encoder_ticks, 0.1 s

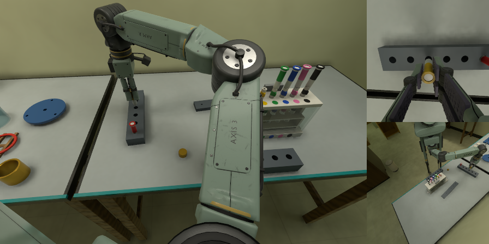R joints -7 112 -90 79 -68 94 142, 607 432 102, 0 0 -100, -82 -57 0, 17. Torso joints 611. Base. Head 26 46. Camera 228 35 482, 62 30 -72, 44 -90 0
1968,3327,1026,2942,1272,3121,3664,17,611,0,0,2048,2344,2572

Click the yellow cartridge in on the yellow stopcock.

1999,3353,1048,2939,1295,3147,3658,10,611,0,0,2048,2344,2572
